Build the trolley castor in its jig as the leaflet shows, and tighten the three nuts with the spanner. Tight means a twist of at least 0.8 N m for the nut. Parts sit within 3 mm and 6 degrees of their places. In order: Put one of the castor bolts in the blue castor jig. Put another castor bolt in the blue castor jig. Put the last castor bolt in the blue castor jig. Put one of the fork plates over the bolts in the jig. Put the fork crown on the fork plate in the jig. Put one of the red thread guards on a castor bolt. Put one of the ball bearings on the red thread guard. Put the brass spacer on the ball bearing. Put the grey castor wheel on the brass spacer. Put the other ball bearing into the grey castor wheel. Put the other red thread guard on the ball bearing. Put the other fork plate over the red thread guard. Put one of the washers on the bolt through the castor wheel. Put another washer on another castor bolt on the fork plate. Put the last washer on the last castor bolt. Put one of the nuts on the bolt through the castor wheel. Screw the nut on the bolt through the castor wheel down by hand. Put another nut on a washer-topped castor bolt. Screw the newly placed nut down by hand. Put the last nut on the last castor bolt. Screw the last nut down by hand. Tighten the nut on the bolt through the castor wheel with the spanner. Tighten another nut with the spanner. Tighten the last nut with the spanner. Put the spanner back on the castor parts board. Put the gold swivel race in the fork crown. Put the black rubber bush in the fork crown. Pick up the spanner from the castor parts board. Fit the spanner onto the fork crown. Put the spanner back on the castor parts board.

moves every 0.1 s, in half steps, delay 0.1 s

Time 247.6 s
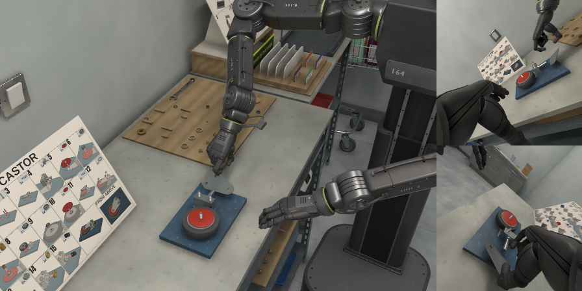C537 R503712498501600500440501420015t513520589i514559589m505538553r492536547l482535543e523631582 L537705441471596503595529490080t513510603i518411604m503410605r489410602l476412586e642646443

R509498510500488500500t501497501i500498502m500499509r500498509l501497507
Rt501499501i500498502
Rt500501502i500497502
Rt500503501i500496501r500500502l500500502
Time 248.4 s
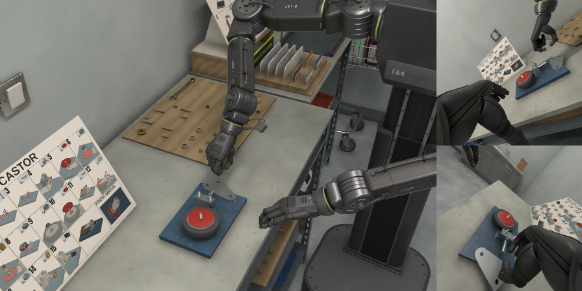C537 R502712497501600500438501422005t514526591i515550592m505536562r492534556l482533550e523632581 L537705441471596503595529490080t513510603i518411604m503410605r489410602l476412586e642646443

Ri501495500
Rt500503500i500495500
Rt500504500
Rt500501500i499506500
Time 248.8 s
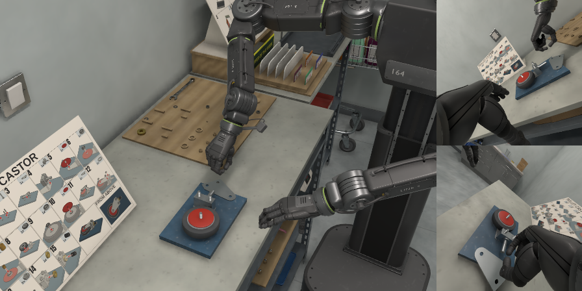C537 R502712497501600500438501422000t514529591i516544592m505536562r492534556l482533550e523632582 L537705441471596503595529489080t513510603i518411604m503410605r489410602l476412586e642646443

R504506496500502500500t500494500i499512500
R506516492499506501500t499487501i498517500
R509528489499510501500t499484500i498517499
R512536487501512501500t498486500i498514499
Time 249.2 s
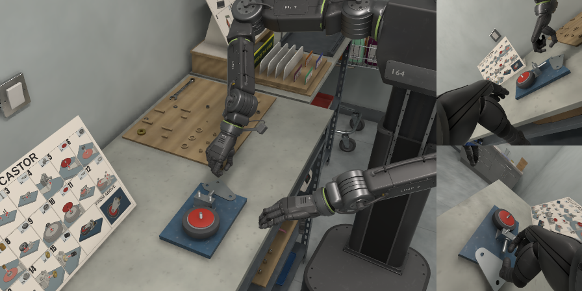C537 R502713497501600500437501422008t514524591i515555592m505537562r492534556l482533550e523632581 L537705441471596503595529490080t513510603i518411604m503410605r489410602l476412586e642646443

R514542485501514501500
R512542487500514503500
R509538489500512503500
R506532495499510501500
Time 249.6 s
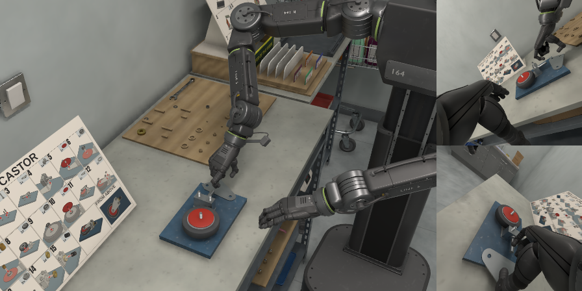C537 R504721494500600500431500428029t512511591i513568591m505537562r492534556l482533550e522636575 L537705441471596503595529490080t513510603i518411604m503410605r489410602l476412586e642646443

R504520499500506500500t501500499
hold
hold
R504498502
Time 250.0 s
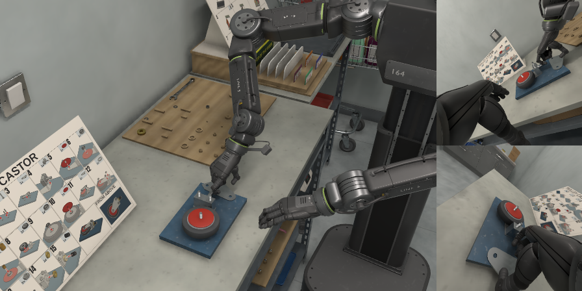C537 R504725493500600500428500431029t513511591i513569591m505537562r492534556l482533550e522639573 L537705441471596503595529490080t513510603i518411604m503410605r489410602l476412586e642646443

hold
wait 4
R501508501
R501516501
R501524501
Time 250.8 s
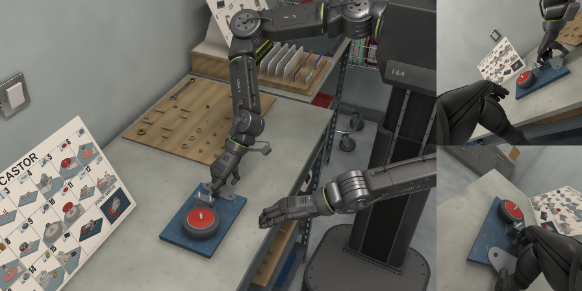C537 R504726494500600500428500431029t513511590i513569591m505537562r492534556l482533550e522639573 L537705441471596503595529490080t513510603i518411604m503410605r489410602l476412586e642646443

R504526502
R504524502
R504516502
R501508501
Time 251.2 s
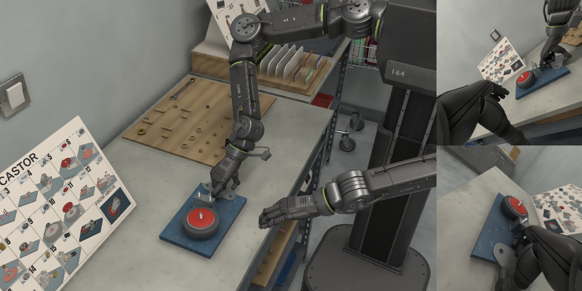C537 R505731494500600500428500431029t513511590i513569591m505536562r492534556l482533550e522642571 L537705441471596503595529490080t513510603i518411604m503410605r489410602l476412586e642646443

hold
Ri500500501
hold
hold
R504502502t500505500i500495501
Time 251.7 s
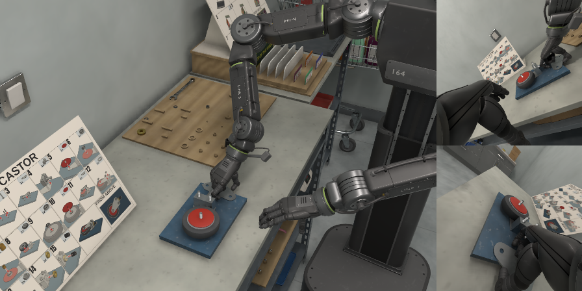C537 R504731494500600500428500431029t513511590i513568591m505536562r492534556l482533550e522642571 L537705441471596503595529490080t513510603i518411604m503410605r489410602l476412586e642646443

hold
hold
Rt500503500i500495501
hold
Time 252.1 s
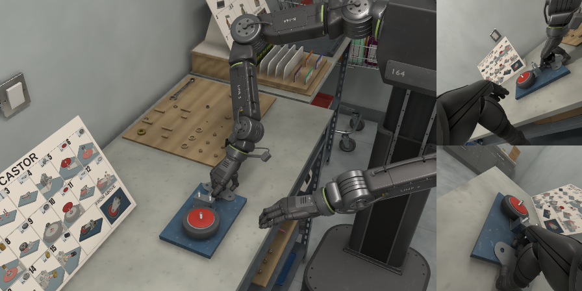C537 R504731494500600500428499431023t513515590i513565591m505536562r492534556l482533550e522642571 L537705441471596503595529490080t513510603i518411604m503410605r489410602l476412586e642646443

Rt500497500i500500501
Rt500500499i500497499m500500499r500500499l500500499
Rt500502499i501496499m500500497r500500497l500500498
hold
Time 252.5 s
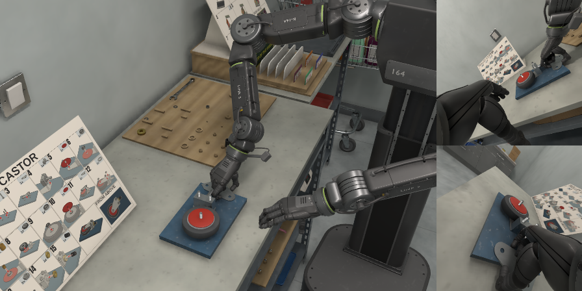C537 R504731494500600500428500431023t513515590i514563591m505537562r492534555l482533550e522642571 L537705441471596503595529490080t513510603i518411604m503410605r489410602l476412586e642646443

Rt500504500i500495500m500500497r500500497l501500498
Rt500504499m500500497l501500498
Rr500500498
Rt500505499i501494499m500500497r500500498l500500498
